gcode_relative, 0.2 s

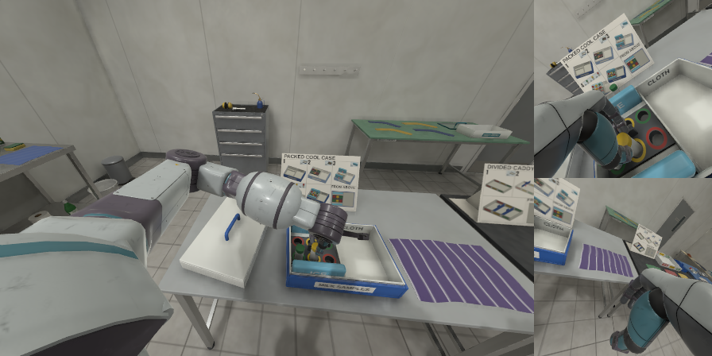R 460 -424 232, 1 0 -100, 100 0 1, 60, tips 22 18 153, 30 98 155, 6 98 155. L 593 169 119, -5 -3 -100, -84 -53 6, 24, tips 21 -32 153, 30 -76 155, 5 -77 154. Base. Head 39 34. Camera 150 56 699, 65 52 -56, 63 -78 0

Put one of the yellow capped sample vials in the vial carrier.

T1 G91 G1 X0.0 Y0.0 Z0.0 A0.0 B0.0 C0.0 S59.6
T2 G91 G1 X0.4 Y0.2 Z-11.7 A0.0 B0.0 C0.0 S9.5
